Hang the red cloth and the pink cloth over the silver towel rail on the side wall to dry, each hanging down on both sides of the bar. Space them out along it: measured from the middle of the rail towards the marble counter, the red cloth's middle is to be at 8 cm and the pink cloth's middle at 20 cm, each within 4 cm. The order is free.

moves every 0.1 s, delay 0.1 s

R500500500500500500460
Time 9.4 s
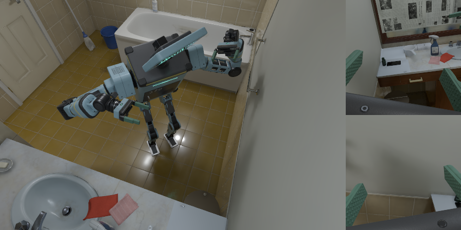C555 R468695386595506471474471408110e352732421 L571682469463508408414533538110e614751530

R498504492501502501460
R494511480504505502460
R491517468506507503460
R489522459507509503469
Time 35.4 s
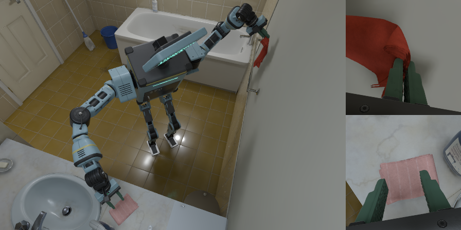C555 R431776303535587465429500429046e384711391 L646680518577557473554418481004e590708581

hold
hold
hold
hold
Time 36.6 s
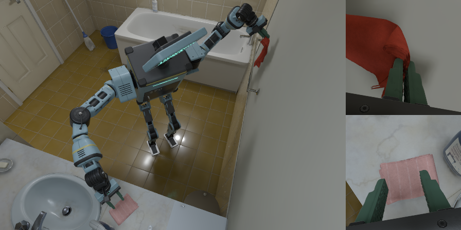C555 R431776303535587465429500429046e384711391 L646680518577557473554418481004e590708581

hold
hold
hold
hold
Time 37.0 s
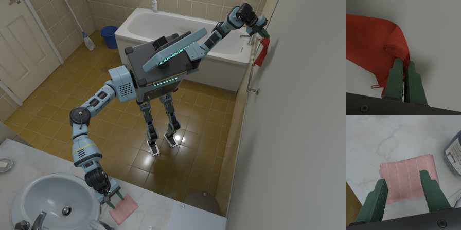C555 R431776303535587465429500429046e384711391 L646680518577557473554418481004e590708581

hold
hold
hold
hold
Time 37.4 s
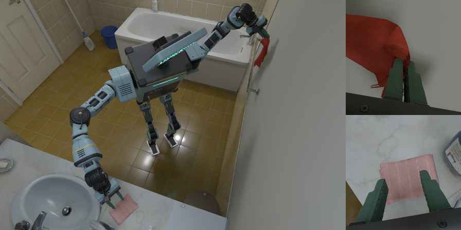C555 R431776303535587465429500429046e384711391 L646680518577557473554418481004e590708581

hold
hold
hold
hold
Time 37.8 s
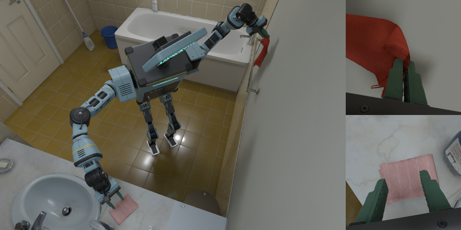C555 R431776303535587465429500429046e384711391 L646680518577557473554418481004e590708581

hold
hold
hold
hold
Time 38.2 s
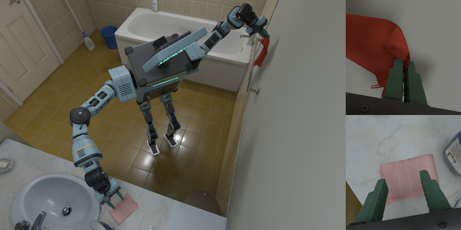C555 R431776303535587465429500429046e384711391 L646680518577557473554418481004e590708581

R501512499 L503504500500492500500e492488504
R502525498 L505508499500484500500e489478503
R502536496500499500500 L505509498500482500500
R502542495 L505510498500482500500
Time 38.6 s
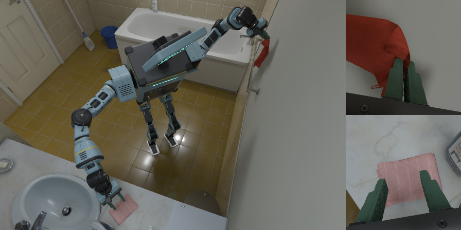C555 R432785302535587465430500429046e386716390 L647683518581558488557418491004e588701581

R503544496500499499500e516518492 L505513499500483500500
R503541496e518518492 L504518500500486500500
R501531497e514515494 L502527500499492500500
R500521499e509509497 L500534500
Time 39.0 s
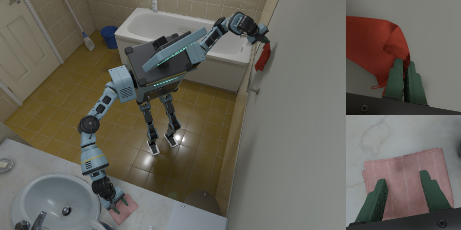C555 R433803300536587466430501428046e393724386 L649692517582557505557418503004e589699580

R500514500 L499536501500500500500
R500512500 L499537501
R500508500 L499538500e493513510
L499538500e493513509
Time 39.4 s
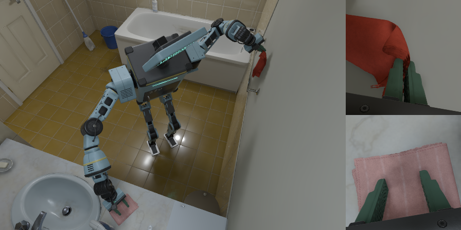C555 R433807300536586465430500428046e395726386 L649708518582557505557418503004e585704585

L499537499
L497536500500500501500
L492531501500503504500
L486525504500506507500
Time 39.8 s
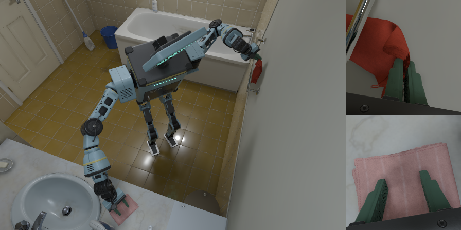C555 R433807300536586465430500428046e395726386 L647724518581559503559419502004e580707588

L479517507500508511500
L474510508500510514500
L472510508501510515500
L473514508502509514500
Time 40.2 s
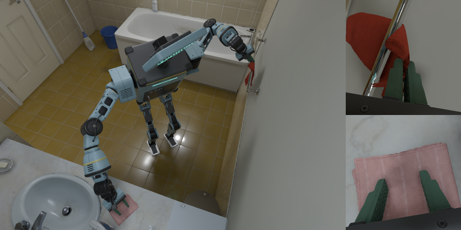C555 R433807300536586465430500428046e395726386 L637730522568573493573432493004e570709594

L477520507502509514500
L482526505502509514500
L490529503502508511500e494510504
L496531501502508508500
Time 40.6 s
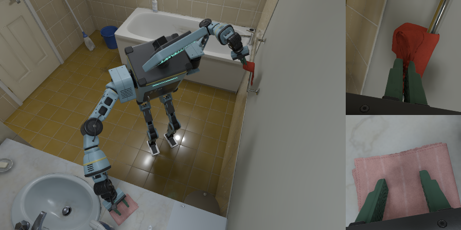C555 R433807300537586465430500428046e395726386 L629741525552585488583447481004e565713597

L503529498501508503500
L506526497500507499500
L504516498
hold
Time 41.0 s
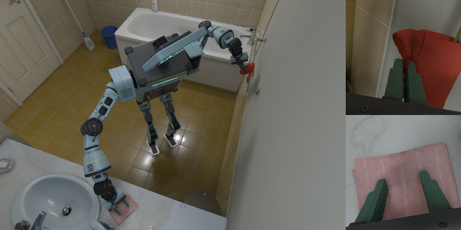C555 R433807300536586465430500428046e395726386 L630752524549586483581449473004e564716598

hold
hold
hold
hold
